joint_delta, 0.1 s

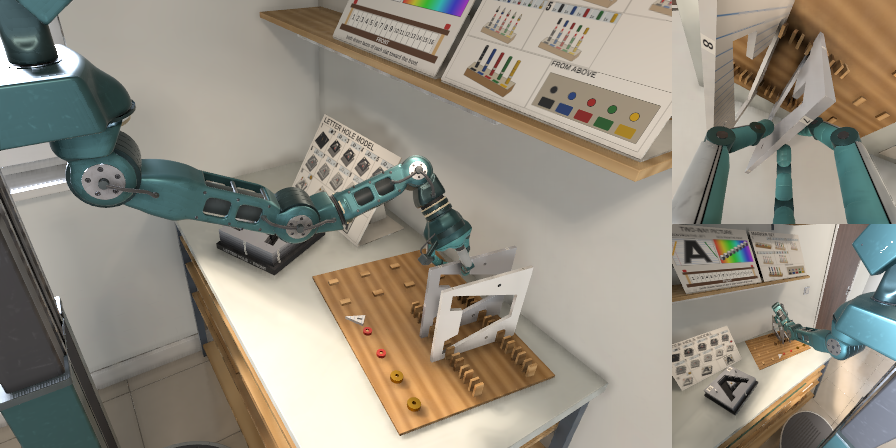R joints 11 58 51 -40 -84 -88, 720 -191 1046, 41 -7 -91, 15 99 -1, 28, tips 0 -23 153, 20 11 153, -19 11 152. Torso joints 724. Base. Camera 55 -792 1713, 42 72 -55, 87 -50 1

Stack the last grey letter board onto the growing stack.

R500500500500500500493t500505500i496498500m503499500 B500500500
